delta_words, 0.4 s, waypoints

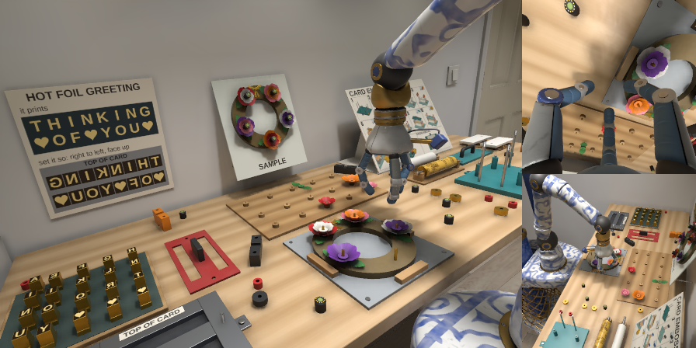R 252 267 594, 1 100 -1, -92 0 -40, 50, tips 0 -33 147, 28 16 147, -29 17 146. Base. Camera 344, -3 32 95, 100 9 0

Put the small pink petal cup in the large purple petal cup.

R right 24 down 15 away 161 ccw 23 open 1t500500500i500500500m500500500 B500500500
